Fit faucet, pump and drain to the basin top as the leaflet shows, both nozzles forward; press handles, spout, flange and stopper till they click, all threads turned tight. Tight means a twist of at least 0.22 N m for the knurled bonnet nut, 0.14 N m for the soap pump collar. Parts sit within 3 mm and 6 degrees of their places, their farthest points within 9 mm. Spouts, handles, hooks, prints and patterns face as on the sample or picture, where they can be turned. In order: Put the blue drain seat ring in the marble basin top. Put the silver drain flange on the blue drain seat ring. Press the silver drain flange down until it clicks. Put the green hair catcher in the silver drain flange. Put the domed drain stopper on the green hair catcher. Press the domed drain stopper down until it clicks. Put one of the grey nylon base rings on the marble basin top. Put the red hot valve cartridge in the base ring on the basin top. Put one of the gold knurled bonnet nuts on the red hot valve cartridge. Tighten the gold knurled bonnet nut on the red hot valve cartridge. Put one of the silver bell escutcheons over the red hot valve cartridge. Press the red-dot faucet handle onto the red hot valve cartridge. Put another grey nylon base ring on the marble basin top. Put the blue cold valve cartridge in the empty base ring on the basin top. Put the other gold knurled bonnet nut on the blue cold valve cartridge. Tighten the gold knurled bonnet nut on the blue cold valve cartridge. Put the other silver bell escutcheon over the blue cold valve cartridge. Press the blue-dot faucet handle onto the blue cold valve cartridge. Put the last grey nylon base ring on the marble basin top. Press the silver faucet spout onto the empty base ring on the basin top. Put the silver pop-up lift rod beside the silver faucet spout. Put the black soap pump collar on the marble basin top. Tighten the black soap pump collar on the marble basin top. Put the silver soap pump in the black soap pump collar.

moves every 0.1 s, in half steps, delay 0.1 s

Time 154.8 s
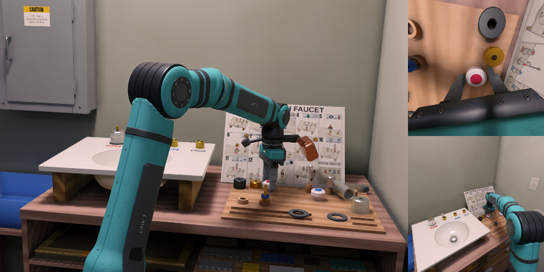C512 R557621619500600500481500598043

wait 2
R497482499
R496464500
R482434503
R464410508
R437398515
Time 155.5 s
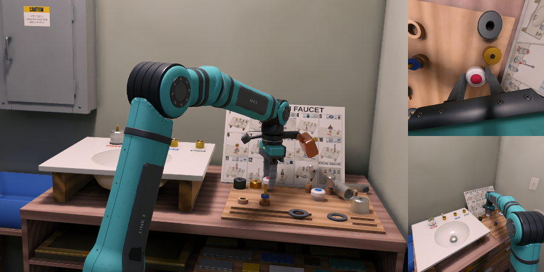C512 R556615620500600500481499598043

R414398522
R393410529498498501500
R380422534
R373436537
R368444537
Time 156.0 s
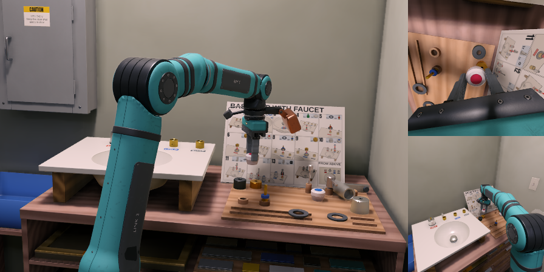C512 R540598624500600500480500598043

R366450537
R364456538
R363460539500498500500
R362462537
R362462537
